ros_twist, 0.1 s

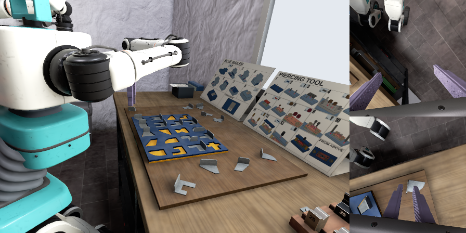R 455 7 56, 0 0 -100, 91 42 0, 24. L 331 275 182, 0 1 -100, -31 95 0, 128. Base. Camera -229 -604 350, 82 44 -36, 50 -86 8

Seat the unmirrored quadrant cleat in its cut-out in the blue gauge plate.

right_twist: {linear: {x: 0.001, y: 0.001, z: -0.055}, angular: {x: 0.00, y: 0.00, z: -0.05}}
right_gripper: {position: 0.024}
left_twist: {linear: {x: 0.000, y: 0.000, z: 0.000}, angular: {x: 0.00, y: 0.00, z: 0.00}}
left_gripper: {position: 0.128}
cmd_vel: {linear: {x: 0.000, y: 0.000}, angular: {z: 0.00}}
